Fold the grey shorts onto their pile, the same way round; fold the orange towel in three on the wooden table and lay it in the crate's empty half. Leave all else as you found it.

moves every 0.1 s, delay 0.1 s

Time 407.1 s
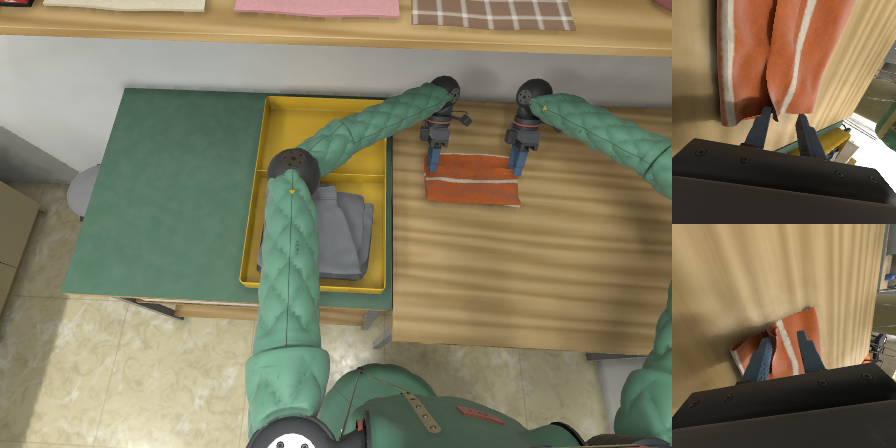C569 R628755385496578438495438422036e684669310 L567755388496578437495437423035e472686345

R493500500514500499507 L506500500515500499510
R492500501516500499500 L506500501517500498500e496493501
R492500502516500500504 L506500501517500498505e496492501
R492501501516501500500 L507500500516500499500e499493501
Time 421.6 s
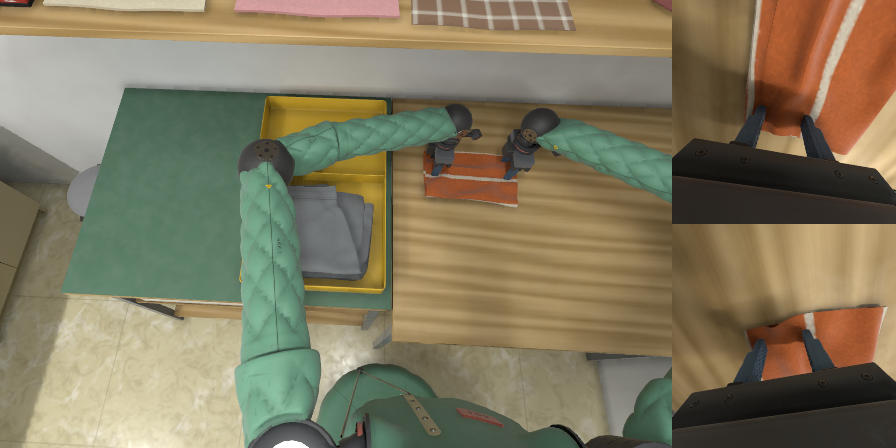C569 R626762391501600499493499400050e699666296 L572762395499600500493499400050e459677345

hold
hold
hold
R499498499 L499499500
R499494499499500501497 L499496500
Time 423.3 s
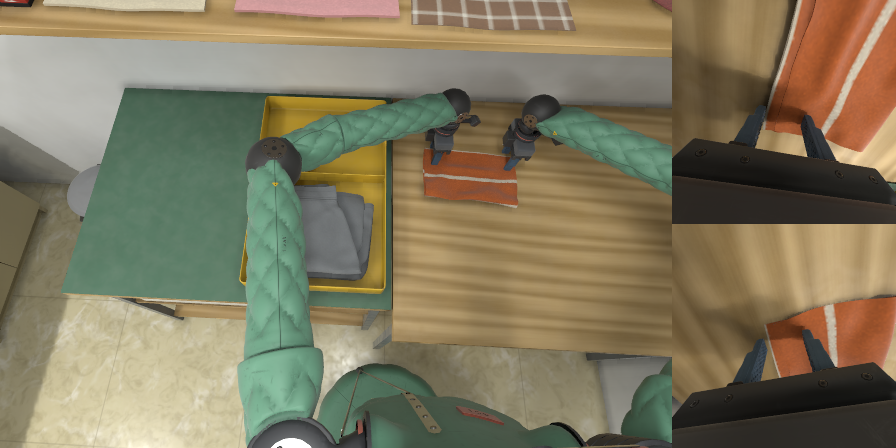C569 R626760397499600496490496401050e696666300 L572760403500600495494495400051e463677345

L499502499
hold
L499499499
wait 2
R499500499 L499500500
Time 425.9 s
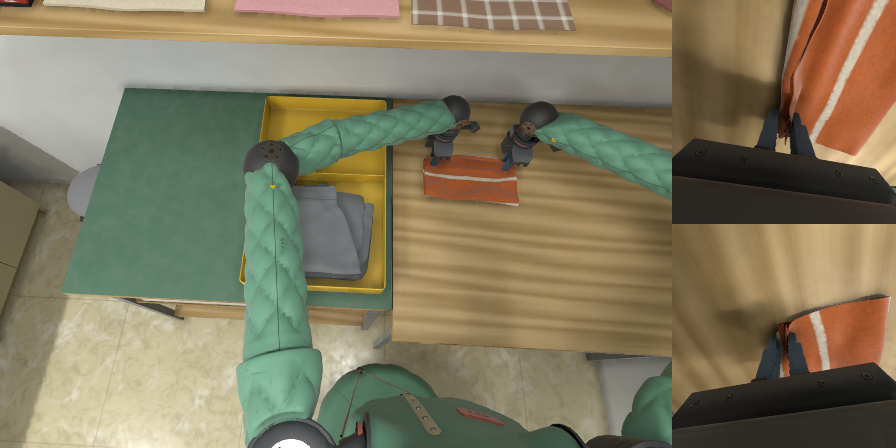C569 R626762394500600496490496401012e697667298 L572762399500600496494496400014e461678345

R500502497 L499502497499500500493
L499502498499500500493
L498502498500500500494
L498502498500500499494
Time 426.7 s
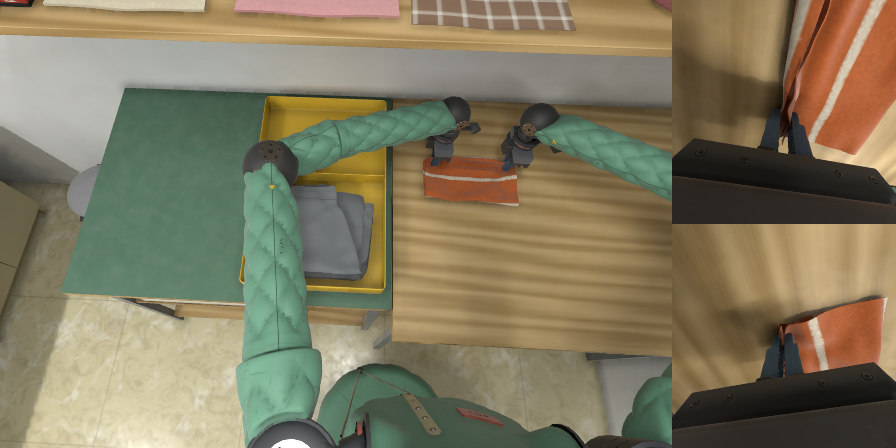C569 R626762393500600496490496401004e698667298 L572762399500600496494496400012e461678345

R500502499
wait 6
R500501498
hold
R500502499
hold
L498501499
R500501499
L498502498
R500502499
hold
L499502499
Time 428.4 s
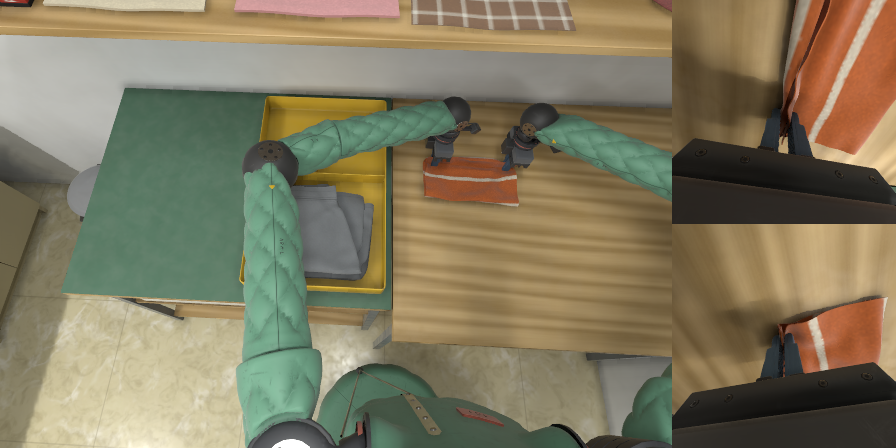C569 R625762393500600496490496401004e698667298 L572761398500600496494496400012e461678345

R500501499
hold
R500502499
hold
hold
hold
hold
R500501499
hold
hold
R500502499
hold
hold
R500501499
hold
R500502499
hold
hold
hold
hold
R500501499
hold
hold
R500502499
L498501499
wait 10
R500501499
R500499498 L498499499
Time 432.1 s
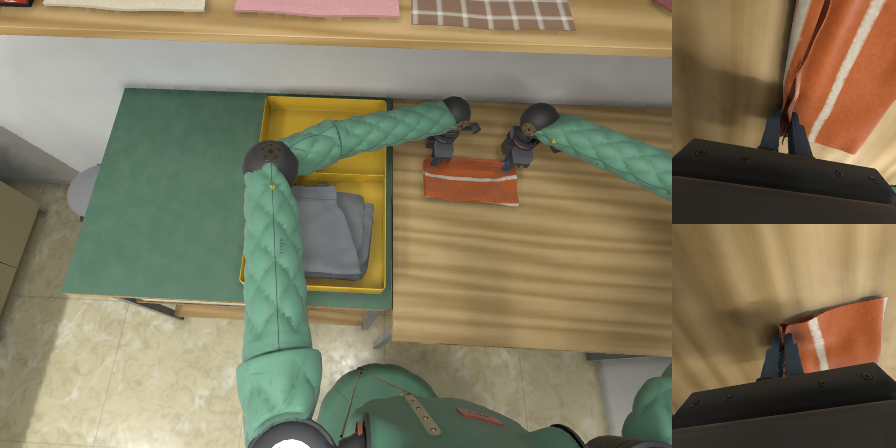C569 R625762393500600496490496401004e698667298 L572761398500600495494495400012e461678345

R500495498 L498496498
R500491498501500500500 L498492498
R500487498 L499488497501500500500
R499485497 L499486497
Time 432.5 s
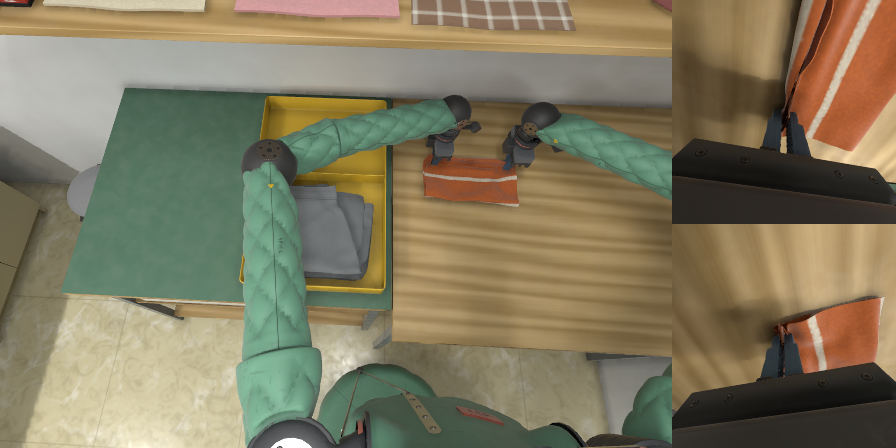C569 R626760392499600496490496401004e699666297 L572760398500600495494495400009e460678345

R499486496501499500500 L498486496501500500500
R500487496 L498487496501500500500
R500487496501500499500 L499488496501500500500
R499487496502500499500 L499487495501500500500
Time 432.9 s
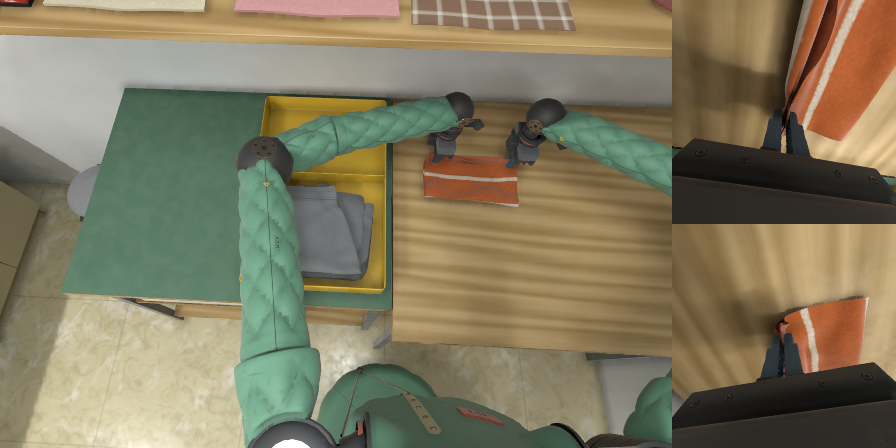C569 R626755391499600497491497400004e700664295 L571755397500600497494497400008e459675345

R499488496 L499488495501500500500
R500488496501500500500 L499489495501500500500e504495501
R499489496 L498490495501500500500e504497501
R499492496 L498491496501500500500e502500500
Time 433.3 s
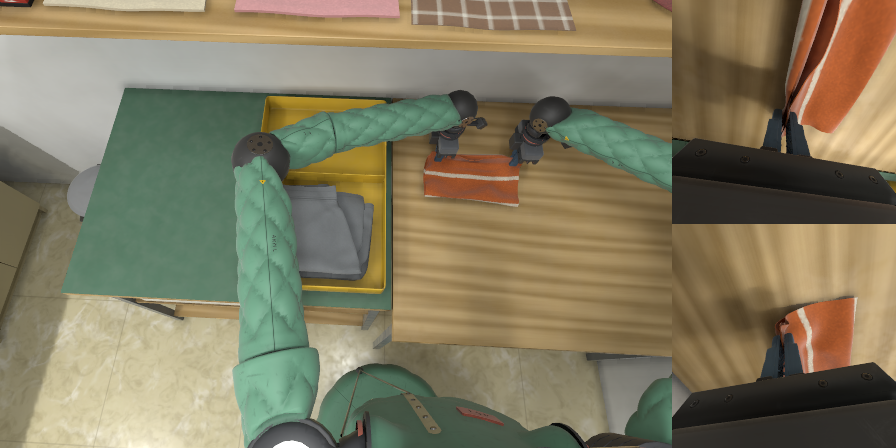C569 R626749390500600500491500400004e702662294 L571750395500600499494499400008e457672345

R499494497 L499494497
R499496498501500500500 L499497498
hold
L499498499
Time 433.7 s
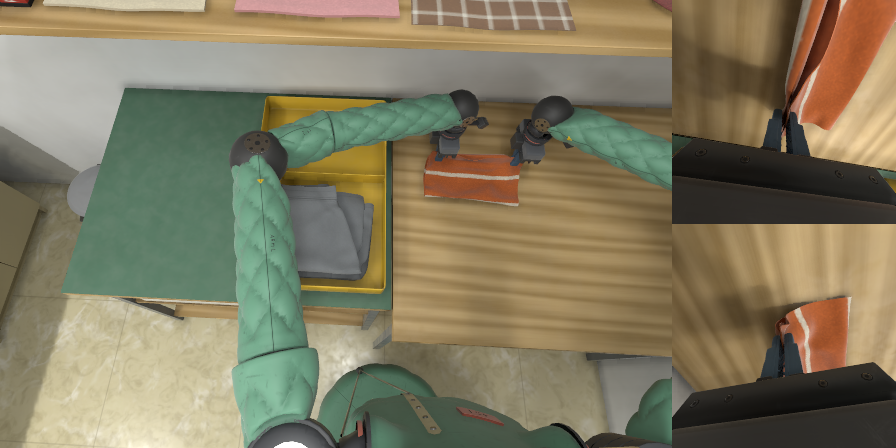C569 R626748389500600500491500400004e703661293 L571748394500600499494499400008e456670345

hold
R499497498 L499497498
R499491495 L499491495
R499484493 L499484493
R499475490500499500500e500491500 L498475490e505501502
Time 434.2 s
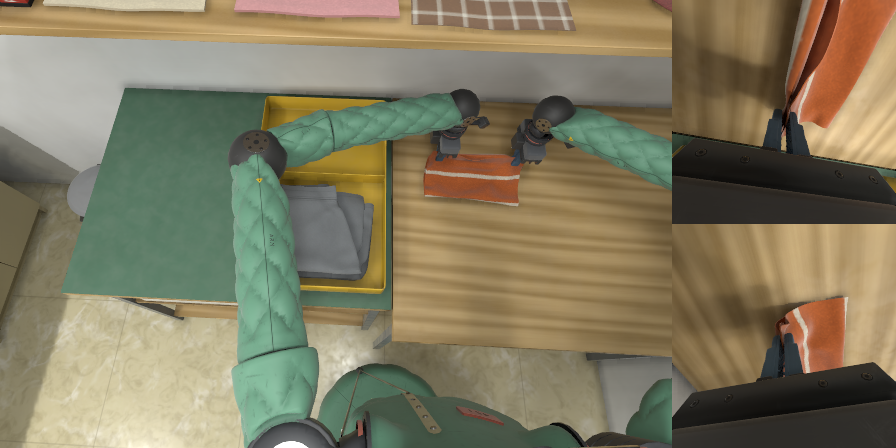C569 R626747388500600500491500400004e703661292 L571747394500600499494499400008e456670345

R498469488 L498470487501500500500e498489500
R496467489 L497467488e497482500
R496466491499500500500 L495465490e498485500
R495467492 L494468491e498490500
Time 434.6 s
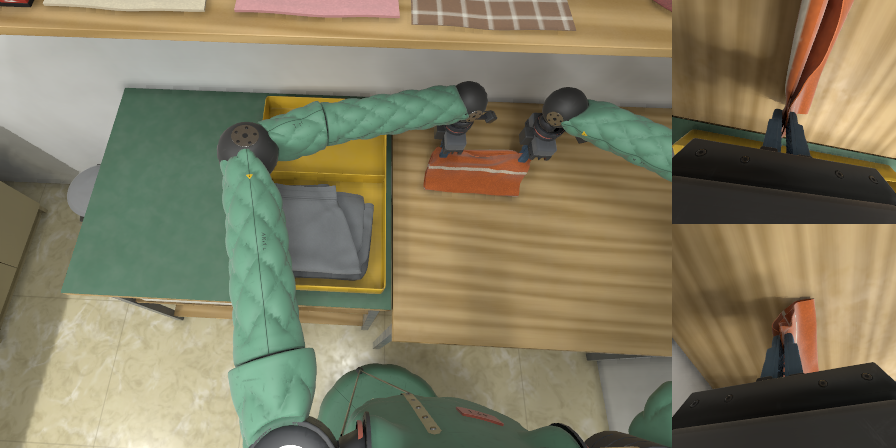C569 R625735384500600501492501400004e706655289 L571734389500600501494501400008e453663345

R493466494 L493466494e498487499
R491468494e496495504 L490468494e496489499
R487468496e492493508 L488468495e493489499
R482471498 L482471498500499500500e490491497
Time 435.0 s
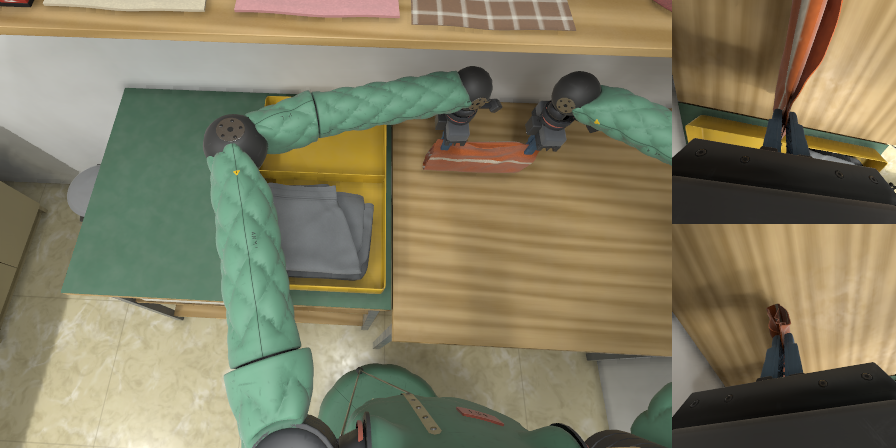C569 R621719381500600500492500400004e706649288 L567719386500600501494501400008e448656344

R477470502 L476471500e487489496
R474480502500499499500 L473480501
R471484502 L471485502
R469488503501500500500 L469488503
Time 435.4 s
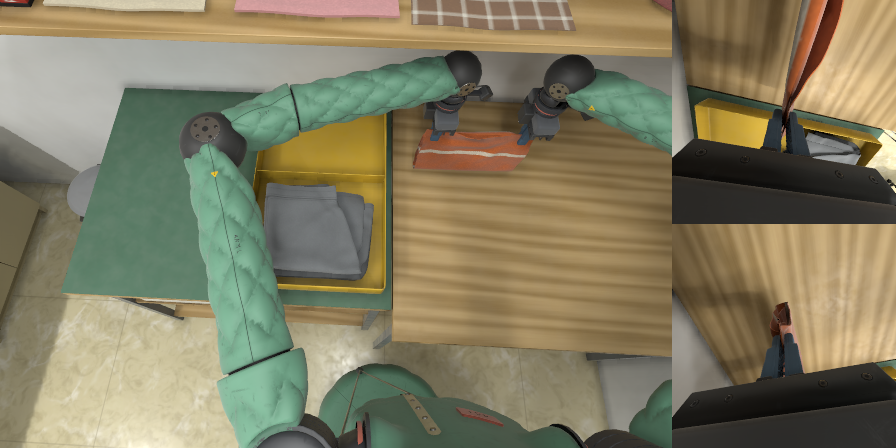C569 R613710382500600500493500400004e702645292 L559709386500600501495501400008e440650341

R467491504 L467491503501499500500
R466493503501500500500 L466494503e477500491
R465495503 L465495503e479499491
R466497503 L466496502
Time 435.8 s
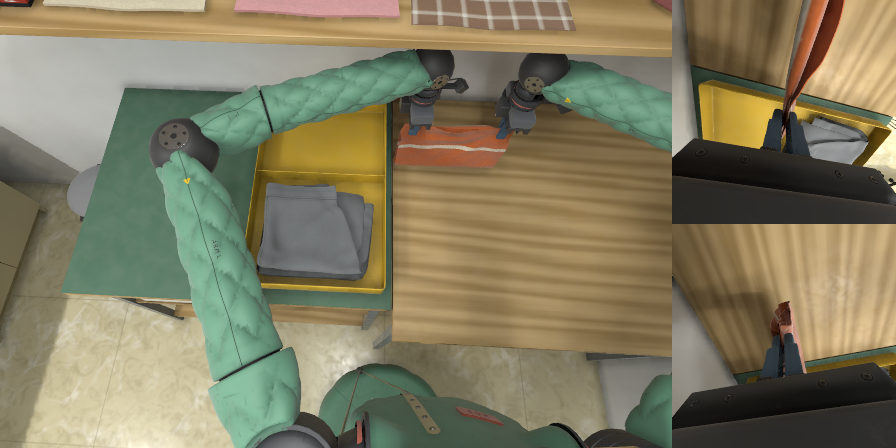C569 R597706385500600501493501400004e694643300 L543706389501600502496502400008e428649337

R467498503501499500500e474500522 L467498502501500500500
R467498503e474498521 L466499503
R467498502501500500500 L466499502
R466499502 L466499502
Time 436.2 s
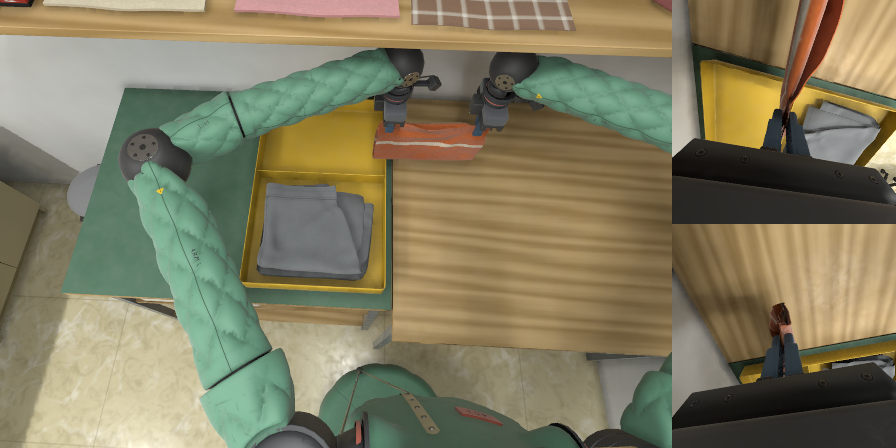C569 R584705386500600502494502400004e685641308 L530705390501600503496503400008e416649331

R466498503501500500500 L466498502501500501500
R467498502 L466499501
R467498502501500500500 L467498501501500500500e483503489
R467499502 L468498501e484502489
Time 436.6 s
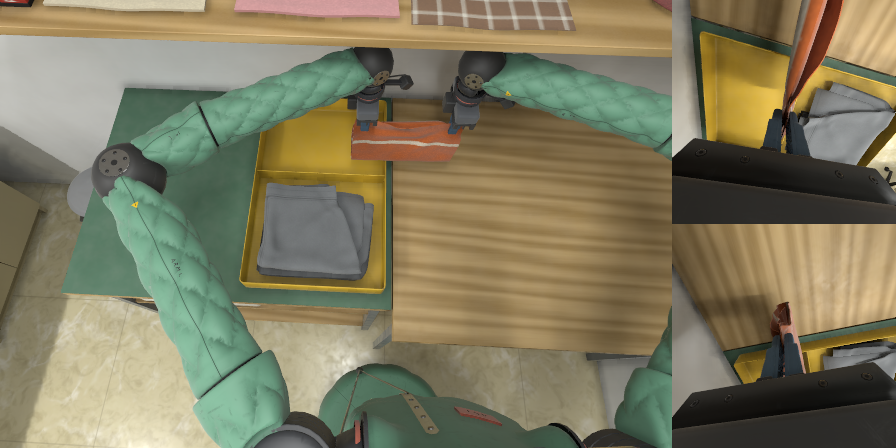C569 R567706388501600503494503400004e674641316 L513706392500600504496504400008e405650325

R467499501501500500500 L467498502e483504488
R468499501 L467499502e484504488
R469498502501500501500 L468498501501499500500
R468498501 L468498501
